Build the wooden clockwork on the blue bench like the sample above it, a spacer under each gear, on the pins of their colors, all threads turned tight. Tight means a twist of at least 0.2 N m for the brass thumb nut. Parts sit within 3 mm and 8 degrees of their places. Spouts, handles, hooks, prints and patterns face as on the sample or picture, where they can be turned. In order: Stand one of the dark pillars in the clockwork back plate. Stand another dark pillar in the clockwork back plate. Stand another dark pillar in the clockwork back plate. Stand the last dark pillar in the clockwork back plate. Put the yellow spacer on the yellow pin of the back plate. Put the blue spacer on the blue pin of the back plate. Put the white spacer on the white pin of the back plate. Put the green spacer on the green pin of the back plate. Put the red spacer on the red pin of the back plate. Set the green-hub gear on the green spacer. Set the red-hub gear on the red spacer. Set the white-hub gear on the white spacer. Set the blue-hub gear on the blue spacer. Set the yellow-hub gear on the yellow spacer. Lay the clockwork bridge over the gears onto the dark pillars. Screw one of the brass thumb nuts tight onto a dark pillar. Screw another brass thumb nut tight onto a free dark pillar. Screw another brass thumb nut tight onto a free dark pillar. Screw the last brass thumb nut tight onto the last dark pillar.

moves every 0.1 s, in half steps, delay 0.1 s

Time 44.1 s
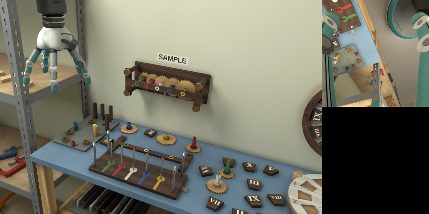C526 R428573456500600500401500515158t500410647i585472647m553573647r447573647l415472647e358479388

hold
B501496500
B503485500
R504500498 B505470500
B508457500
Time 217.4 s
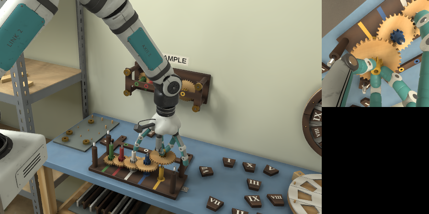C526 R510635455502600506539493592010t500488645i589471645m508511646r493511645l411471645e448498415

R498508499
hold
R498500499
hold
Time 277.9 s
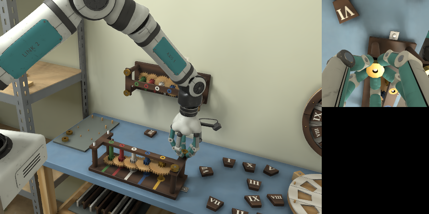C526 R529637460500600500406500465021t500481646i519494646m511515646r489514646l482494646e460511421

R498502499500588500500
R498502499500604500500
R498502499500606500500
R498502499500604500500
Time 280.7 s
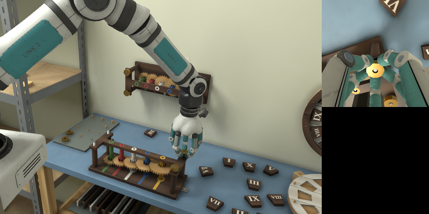C526 R529638460500600500477500403021t500481646i519494646m511515646r489515646l482494646e460511420

R497500500498598499500t500499500i500499500m500501500r500500499l500499500
R497502500500560500500r500500499l500499500
R497502500502522501500t500499499i500500499m500500499r500500499l500499499
Ri500500499m500500499r499500500l499499500
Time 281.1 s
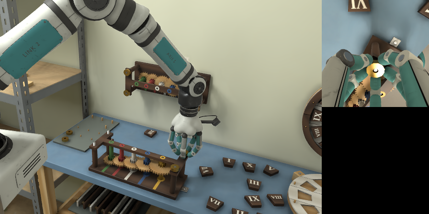C526 R529638460500600500423500437025t500480647i520493647m512516646r489516646l481494647e460511421

Rt500497500i502499500m501502500r498502500l497498500
Rt500494501i505498500m502505500r495505500l494497500
Ri506498500m503506500r496505500l495498500
R497496498500472500500i503499499
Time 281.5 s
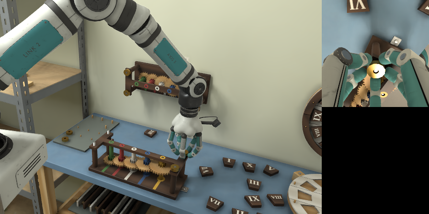C526 R529638460500600500421500438030t500476646i523492647m514518646r487518646l478492646e460511421

R498496496500430500500i501500500m501502501
R500496497500404500500m500500501
R498496499500396500500
R497494498501396498500
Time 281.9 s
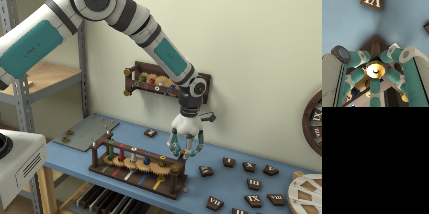C526 R529638460499600500456500410038t500473647i526491646m516522647r484522646l475491646e460511421

R497494498501396498500
R497496498500396500500
R498496499500396500500
R498496499502396501500
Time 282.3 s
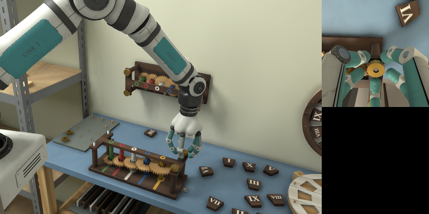C526 R529637460500600500524500403038t500473647i526492647m516522647r484522646l475491646e460511421

R498496499502396501500
R498498499500396500500
R497498498500396500500
R497498498500396500500
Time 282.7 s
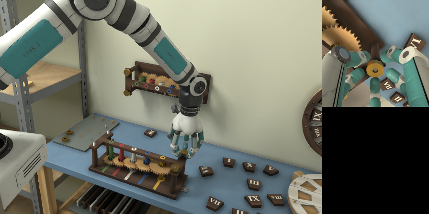C526 R529637460500600500591500459038t500473647i526492647m516522647r484522646l475491646e460511421

R497496498501396498500
R498496499503396500500
R498496499502396501500
R500498497500396500500
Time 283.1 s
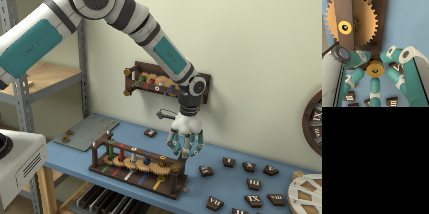C526 R529637460500600500593500537038t500473647i526492647m516522647r484522646l475491646e460510420

R497498498500396500500
R497496498500396500500
R498496499501396498500
R498496499501396498500
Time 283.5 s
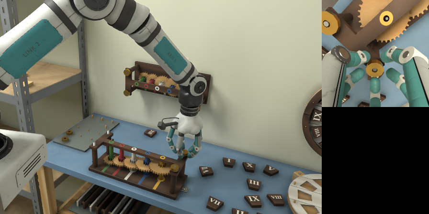C526 R529637460499600500539500592038t500473647i526492647m516522647r484522646l475491646e460511420

R497498498500396500500
R497498498500396500500
R498496499500396500500
R498496499500398500500
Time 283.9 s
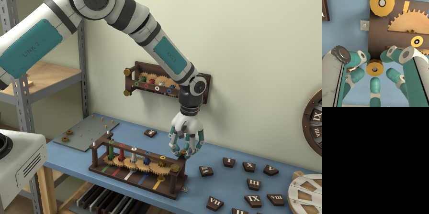C526 R529637460500600500461500592038t500473647i526492647m516522647r484522646l475491646e460510420

R497498498501398498500
R497500498503396500500
R498498499500396500500t500501500
R498498499500396500500t500504500i496501500m498497500r502497500l503501500
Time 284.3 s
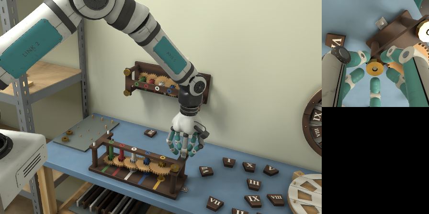C526 R529637460500600500407500536038t500473647i526492647m516522647r484522646l475491646e460510420

R497500498500396500500t500506500i495502500m497496500r503497500l504502500
R497500498501424498500t500506500i495502500m497495500r503496500l504502500
R498498499500466500500t500506500i495502500m497495500r503496500l505502500
R498496499500492500500t500500499i495502500m497495500r503496500l505502500
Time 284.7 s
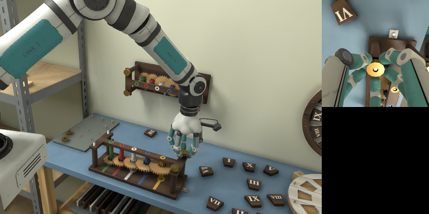C526 R529637460500600500406500466029t500478647i522493647m513518647r486519647l478493647e460511420

Ri495502500m499499499r503496500l505501500
Ri499500499r503496500l505502500
Rt500507498i492502496m495492496r504495497l506502497
Rt500514494i483505489m489484490r509487490l515505490
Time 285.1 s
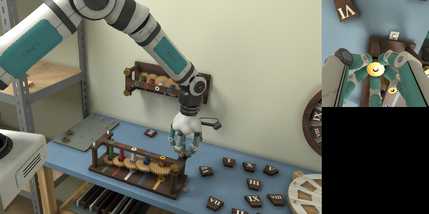C526 R529637460500600500407500463026t500478646i520494648m513518647r488516647l481494648e460511421

R496500499t500514493i480506488m487482488r511485488l518506488
Rm488483489r510486490
Ri481506489l516506490
Rt500514492i479507487m487481487r510484489l518507488
Rt500516491i476508485m486479485r512483487l520508487
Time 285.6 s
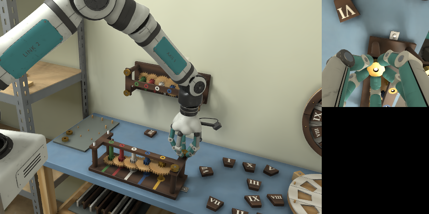C526 R529637460500600500407500463022t500481646i519494647m511516647r490515646l483494646e460511421

R496498499500510500500t500518490i474509483m485477483r513481485l522509485
R494498498500550500500
R496498499502586501500r513481486
R496498499502602501500r512481486
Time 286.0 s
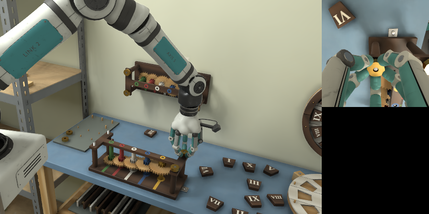C526 R529637460500600500401500488021t500481646i519494647m511516646r490514645l483494646e459510421

R494498498500606500500
R494498498500606500500
R494498498499606502500
R494498498499606502500
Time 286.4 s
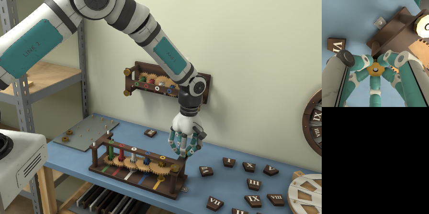C526 R529637460500600500422500562021t500481646i518494646m510516646r489514645l483493646e459510420

R493498500500606500500
R493498500500604500500i475508484m487477484r513482487l521511486
R493498500500604500500
R493498500500606500500
